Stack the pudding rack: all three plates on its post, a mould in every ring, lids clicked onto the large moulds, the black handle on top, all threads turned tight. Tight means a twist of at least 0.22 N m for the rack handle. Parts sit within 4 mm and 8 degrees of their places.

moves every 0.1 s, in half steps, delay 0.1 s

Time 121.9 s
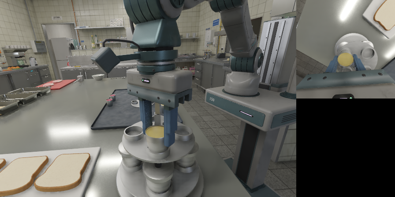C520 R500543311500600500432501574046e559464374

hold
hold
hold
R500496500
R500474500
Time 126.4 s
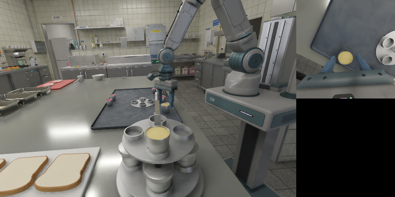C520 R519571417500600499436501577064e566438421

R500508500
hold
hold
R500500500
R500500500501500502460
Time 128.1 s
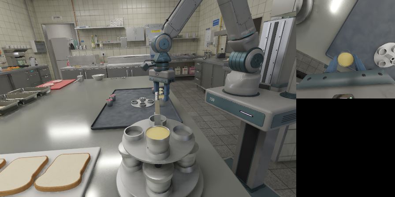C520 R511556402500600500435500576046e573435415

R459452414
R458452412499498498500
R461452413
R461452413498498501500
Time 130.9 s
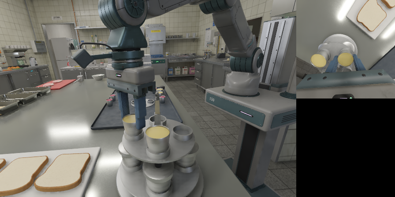C520 R487543326501600500432500573046e554464380

R500500500500500500518
hold
hold
hold
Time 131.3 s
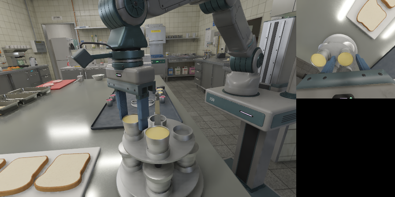C520 R487543326501600500432500574064e554464380

R500496500
R500476503
R501452509
R505438531
R508440556500502500500
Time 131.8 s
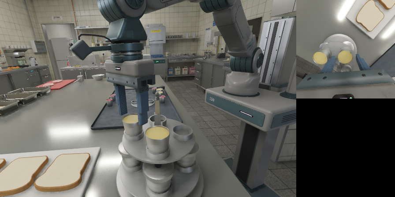C520 R487537328500600500432500573064e556460382

R507458583
R510482601502504499500
R513498608
R514506607500504500500
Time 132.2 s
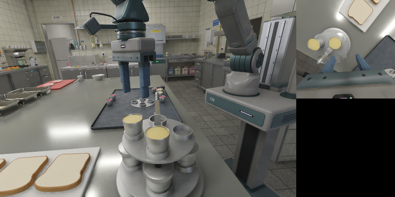C520 R489530343500600500433500575064e560451391

R517510608
R517516608500504500500
R519520607
R521524605502504499500
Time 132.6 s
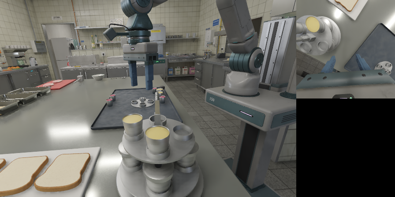C520 R493532368500600500436500577064e567440405

R522526604
R522526604500504500500
R522526604
R522526604500504500500
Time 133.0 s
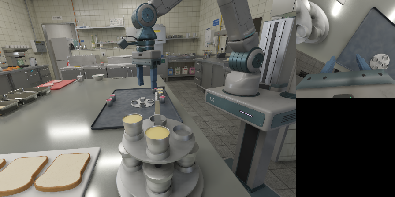C520 R498538390500600500437501578064e572436413

R522528604
R522528604502504499500
R522526604
R522526604500504500500
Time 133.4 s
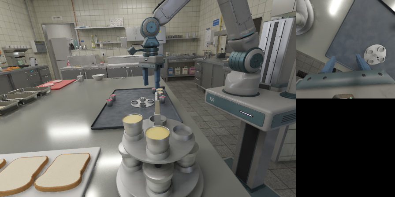C520 R503543412501600500439501579064e574434421

R523528606
R522528604501504502500
R522528604
R522526604502502499500
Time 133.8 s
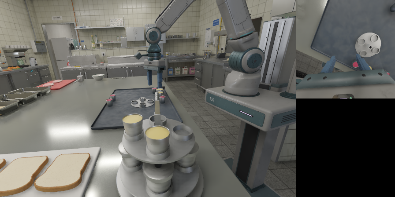C520 R507549431500600499441501581064e575434426

R523526606502504499500
R522528604
R521530600500504500500
R519532592500504500500
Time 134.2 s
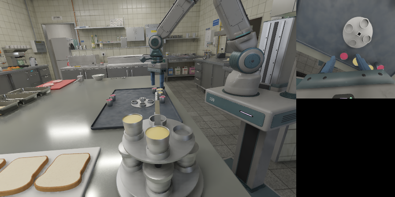C520 R513555455501600500443501582064e572435436

R515540570
R511542546
R506528523
hold
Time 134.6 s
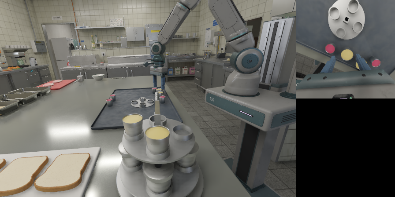C520 R516562468501600499444501583064e568438442

R500500500
hold
hold
hold
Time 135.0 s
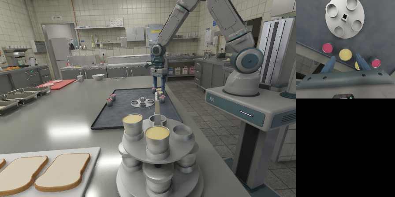C520 R516564469501600500444501583064e568439442

R502516499
R502530499500502500500
R500536500
R500532500
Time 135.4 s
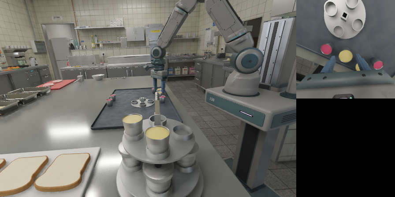C520 R516569469501600500445501583064e565441444

R500524500
R500518500
R500510500
hold
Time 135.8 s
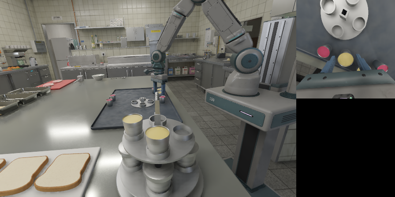C520 R516573469501600500445501583064e562443445

hold
R500500500500500500460
R500500500500500500460
R500500500500500500460
R500500500500500500490
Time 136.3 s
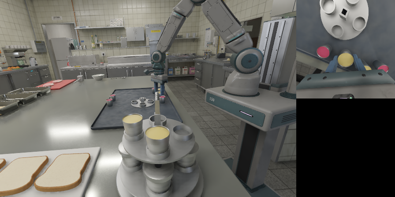C520 R516573469500600500445501583046e562443445

R501494502500500500490
R501474502500500500490
R502450499
R500428493
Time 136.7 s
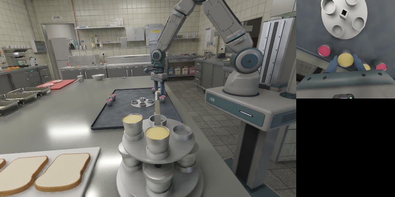C520 R516568469500600500445501583046e565440443

R497418482500498500500
R494424457
R495438430
R493458407
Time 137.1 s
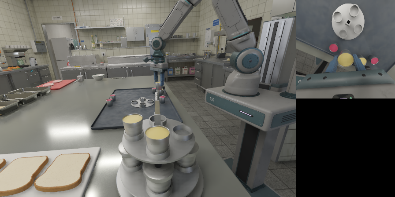C520 R515552460500600500444500583046e575434437

R489472395
R489482390
R489484390
R490482389
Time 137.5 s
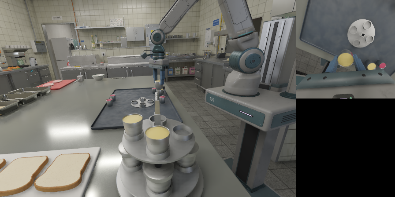C520 R513548441501600500444500583046e578432430

R489480390
R490482392
R490482392
R489482390498498501500
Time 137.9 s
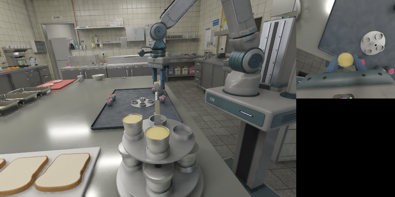C520 R510544415500600500444500583046e580431422

R490482389
R490482392
R490482392
R489482390
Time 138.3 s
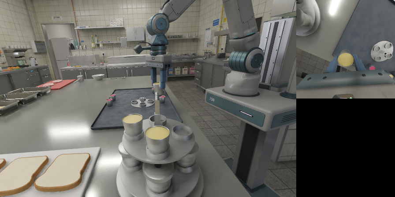C520 R508540393500600500443500582046e578433415

R489482390
R490482392
R492482391
R492482391
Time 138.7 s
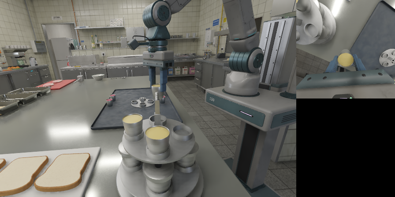C520 R506536370500600500443500582046e574436406

R490482392499498498500
R490484392e479528446
R490490399
R493506417
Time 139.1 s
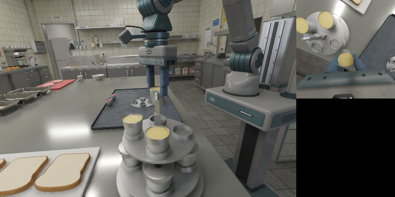C520 R504533350501600500443500582046e570440398

R494522443
R496518471
R499506491
hold
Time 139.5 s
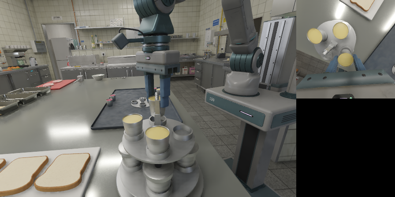C520 R503536339501600500443500582046e567446391

hold
R498508501
R500518503
R500522503
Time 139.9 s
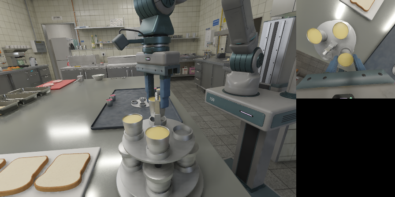C520 R503538340501600500443500582046e566446390

R500522500
R500522500
R500520500
R500512500
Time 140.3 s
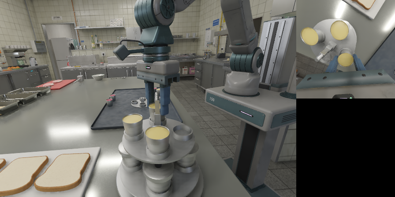C520 R502543339501600500443500582046e565447390

hold
hold
hold
R500500500500500500518
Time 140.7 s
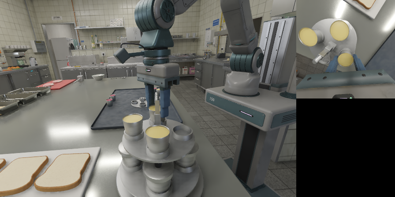C520 R503543340501600500443500582046e565448389

hold
hold
hold
R501496502
R501474502
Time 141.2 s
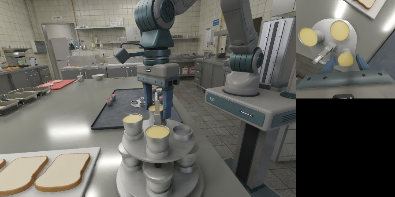C520 R503543340501600500443500582064e565447390

R500446503
R500426510
R501422526
R505446560500496500500
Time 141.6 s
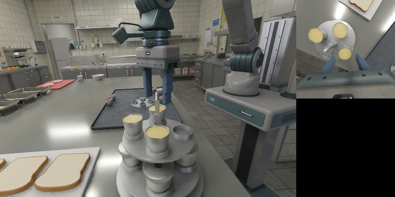C520 R503530342500600500443500582064e569443393

R509476592500490500500
R510504608500488500500
R510520611500488500500
R511528612502490499500
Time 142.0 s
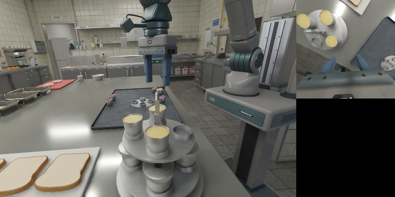C520 R505529363500600499436501577064e575436404

R511528612502490499500
R511526612500490500500
R511526612500490500500
R511526612501490502500
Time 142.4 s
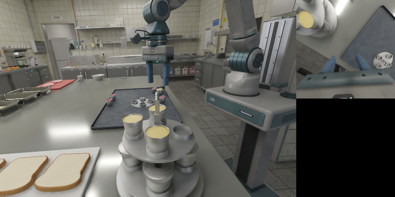C520 R507534386501600499431501572064e579432414

R511526612503490500500
R511526612502488499500
R509528614500488500500
R509526614500490500500
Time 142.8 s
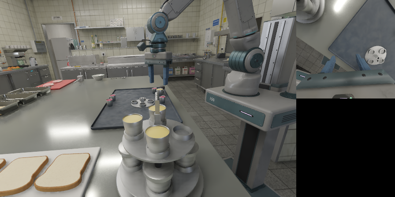C520 R510540410501600500425501566064e581431421

R511526612500490500500
R511526612502490499500
R512528614503490500500
R511526612501490502500
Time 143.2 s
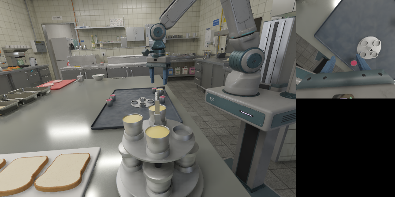C520 R512546433501600500420501560064e580431428

R511526612500490500500
R511526612502490499500
R511528612502490499500
R512526611501490502500
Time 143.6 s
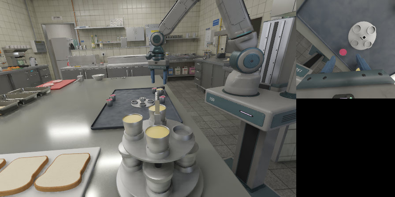C520 R515552457501600500416501554064e576433436

R511526612501490502500
R511528610500488500500
R511532602502488499500
R508540580
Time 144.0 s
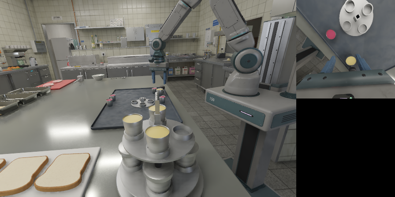C520 R517558479501600499412501547064e572438447

R505542553501498502500
R503530525
hold
hold
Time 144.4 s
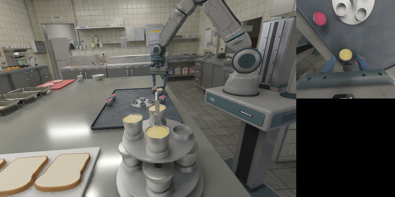C520 R518564487500600499411500546064e568441453

hold
hold
hold
R500516500499498498500
R500530503
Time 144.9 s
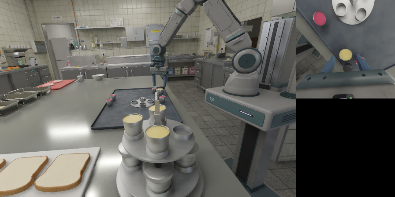C520 R518564486500600500411500546064e568441453

R500536503
R498532501
R500526497
R500518500
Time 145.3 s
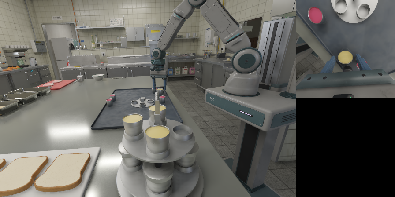C520 R518570487501600499411501545064e565444455

R500508500
hold
hold
hold
R500500500502500499460
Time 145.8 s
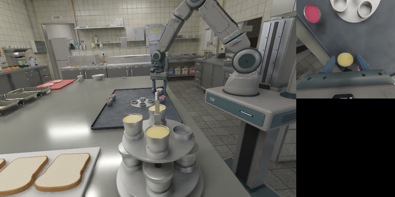C520 R518573487501600499411501545064e564445456

R500500500502500499460
R500500500500500500460
R500500500500500500490
R502496499500500500490
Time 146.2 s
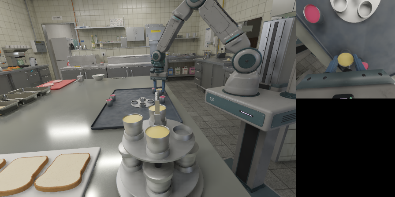C520 R518573487501600500411501545046e563446456

R502478489500500500490
R504456478
R508448448501504502500
R511450419501506502500
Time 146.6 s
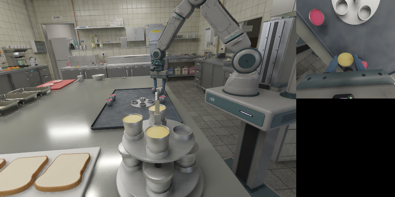C520 R519567484501600500411501546046e568441450

R512460399500506500500
R513466393497506500500
R514472392497506500500
R514470392499506498500
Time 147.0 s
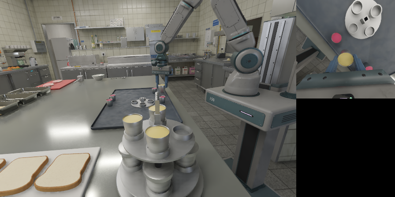C520 R521559463500600500413500550046e576434438

R514470392500506500500
R513470390500508500500
R514472392497508500500
R514472392497506500500
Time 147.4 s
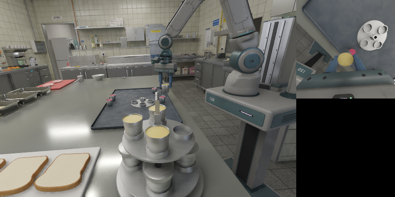C520 R524553440500600500416500554046e584429429

R514472392499506498500
R513470390500506500500
R512470391500506500500
R513470393498506501500
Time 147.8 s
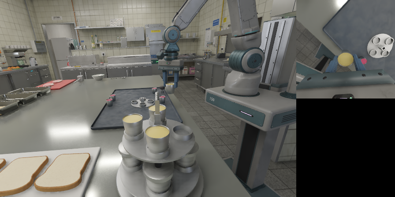C520 R526547417500600500419500558046e591427423

R514472392497506500500
R514470392499506498500
R514470392499506498500
R514472392500506500500
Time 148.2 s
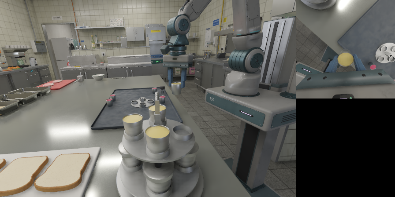C520 R529540395501600500422500562046e594427419

R514472392498506501500
R512472391497506500500
R504474392499506498500
R496480390499506498500
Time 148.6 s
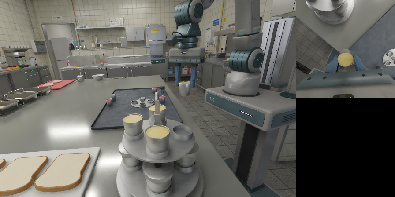C520 R531535375500600500424500565046e593428415

R484484391500506500500
R476488392498506501500
R462494394498508501500
R455498397500508500500
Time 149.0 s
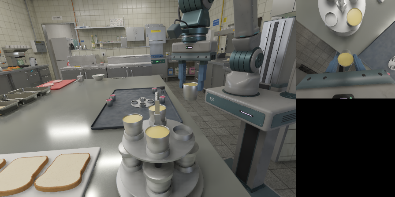C520 R528531349500600500428500569046e582434402

R452502401500506500500
R457508408498506501500
R465520427
R475530451498504501500
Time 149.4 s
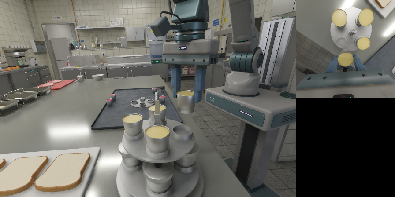C520 R518533329500600500431500572046e571443390

R485522476
R497508492
hold
R501498502
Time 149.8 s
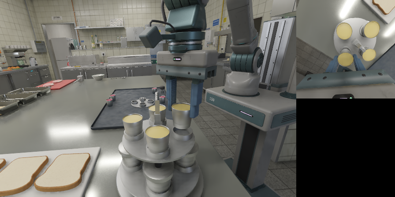C520 R515537324500600500432500573046e569446387

R498500501
R501508502
R501516502
R501520502
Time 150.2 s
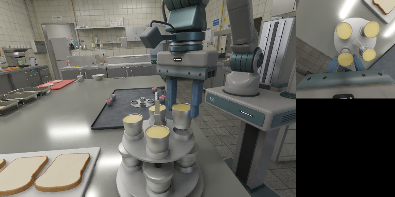C520 R516537324500600500432500573046e569446387

R500522500
R501520502
R500518500
hold
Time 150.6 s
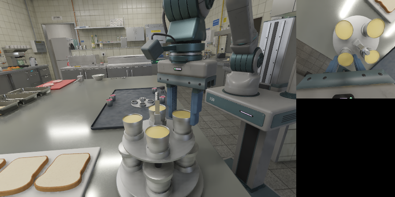C520 R516542324500600500432500573046e568447386

hold
hold
R501500502500500500514
hold
